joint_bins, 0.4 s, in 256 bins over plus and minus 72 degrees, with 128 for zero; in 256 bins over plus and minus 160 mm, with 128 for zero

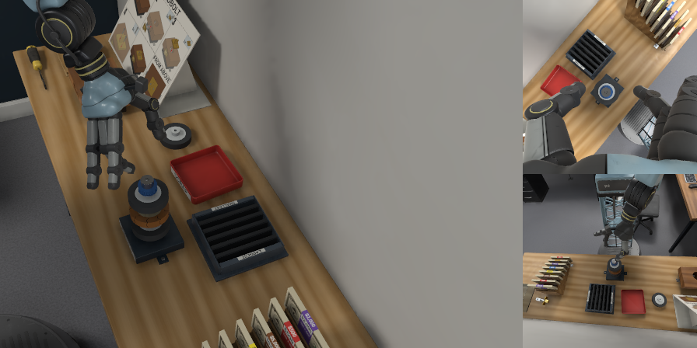R joints -54 37 -45 143 50 -4 111, 521 -17 1118, 31 -39 -86, -80 -60 -2, 85, tips 0 -55 176, 30 122 159, 0 53 178, -30 122 159. Torso joints 743. Camera 297 -812 1944, 37 57 -74, 89 -45 9

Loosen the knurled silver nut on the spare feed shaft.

136 126 134 127 128 129 129 136 128 131 128 128 127 129 128 125 128 128 127 129 128
